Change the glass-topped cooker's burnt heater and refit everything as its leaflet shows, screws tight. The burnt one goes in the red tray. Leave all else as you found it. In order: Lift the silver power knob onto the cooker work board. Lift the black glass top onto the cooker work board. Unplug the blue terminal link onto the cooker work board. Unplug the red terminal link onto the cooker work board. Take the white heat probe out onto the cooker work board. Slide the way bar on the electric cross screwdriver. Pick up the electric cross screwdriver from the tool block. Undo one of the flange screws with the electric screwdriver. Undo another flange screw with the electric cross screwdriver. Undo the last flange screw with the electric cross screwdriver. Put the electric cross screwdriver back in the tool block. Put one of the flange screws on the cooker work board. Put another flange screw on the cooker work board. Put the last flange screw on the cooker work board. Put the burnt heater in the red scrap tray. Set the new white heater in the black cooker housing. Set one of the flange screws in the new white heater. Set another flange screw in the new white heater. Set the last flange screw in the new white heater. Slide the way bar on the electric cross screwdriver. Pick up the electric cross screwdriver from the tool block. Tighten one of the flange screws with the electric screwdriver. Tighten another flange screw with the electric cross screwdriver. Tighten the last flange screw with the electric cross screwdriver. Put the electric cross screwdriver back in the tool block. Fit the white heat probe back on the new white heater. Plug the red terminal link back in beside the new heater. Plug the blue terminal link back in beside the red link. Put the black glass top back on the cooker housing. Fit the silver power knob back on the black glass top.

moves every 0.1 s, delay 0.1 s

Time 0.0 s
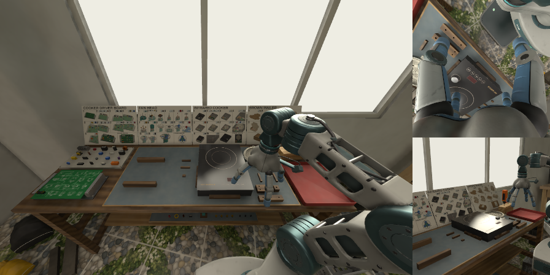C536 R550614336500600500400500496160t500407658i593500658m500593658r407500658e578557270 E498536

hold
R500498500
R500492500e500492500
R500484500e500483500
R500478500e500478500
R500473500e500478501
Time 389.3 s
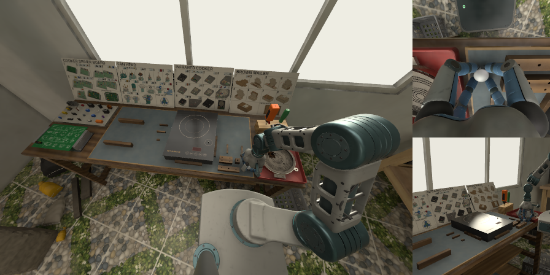C555 R560683328500600500439500579032t500475658i525500659m500526658r475500659e572559288 E503555

Rt500501500i496500499m500499500r503500499
Rt500513495i480500491m500483492r520500491
Rt500524488i464500479m500468479r536500479
Rt500530482i455500468m500458469r545500468
Rt500528483
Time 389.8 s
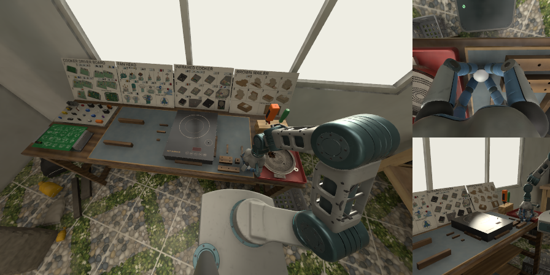C555 R559684328500600500439500579026t500477656i522500657m500523657r477500657e572559288 E503555

Ri457500468r542500469
hold
hold
R500488500
R500475500
R499462500
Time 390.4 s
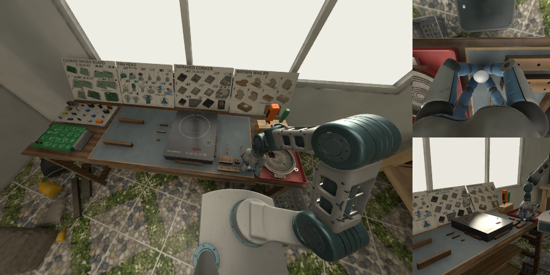C555 R559682327500600500439500579025t500478656i522500657m500522657r478500657e572558286 E503555

R496455502
R485456509e502491479
R473464516e497497495
R462479522e492500517
R456492527e486503531
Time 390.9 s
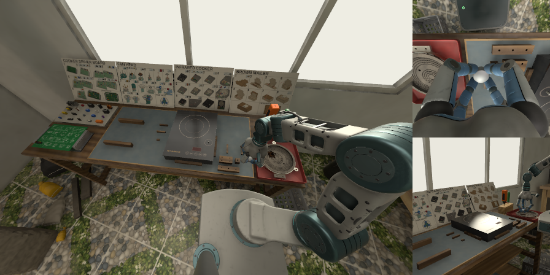C555 R553661331500600501439499579025t500478656i522500657m500522657r478500657e574552277 E503555

R453499529
R452500527
R452500527
R453500528
R453500528
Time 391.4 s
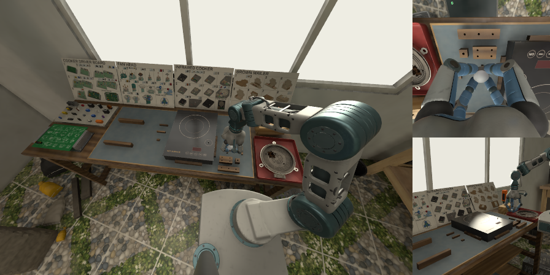C555 R529659345500600500439500579025t500478656i522500657m500522657r478500657e564557294 E503555

R454501527t500526485m500459469
R457502525e474518526
R463505521
R476510514
R488515507
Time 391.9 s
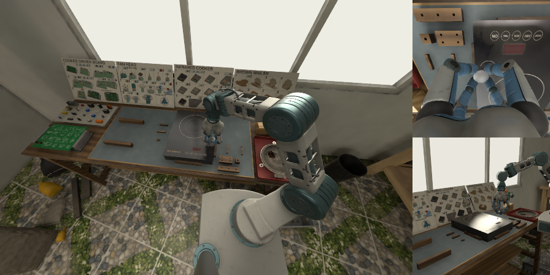C555 R506660359500600499439501579025t500478656i522500657m500522657r478500657e550565310 E503555

R497511502
hold
hold
hold
R500504500
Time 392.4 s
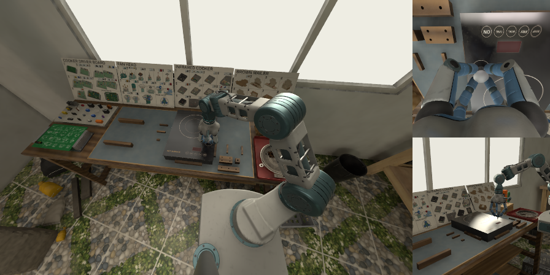C555 R503664361500600500439500579025t500478656i522500657m500522657r478500657e547567313 E503555

R500508499
R500510499
R501508500
R501505500
hold
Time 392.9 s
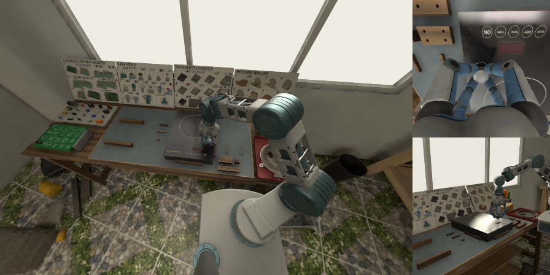C555 R503668361500600500439500579025t500478656i522500657m500522656r478500657e546568313 E503555

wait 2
Rt500514493i476500487m500477487r523500487
Rt500501500i499500500m500499500r499500500
R500500500t500498500i502500500m500502500r498500500
Rt500496500i504500500m500504500r496500500
Rt500491500i510500499m500509499r491500499
Rt500489501i511500500m500510500r490500500
Rt500494501i507500500m500507500r493500500
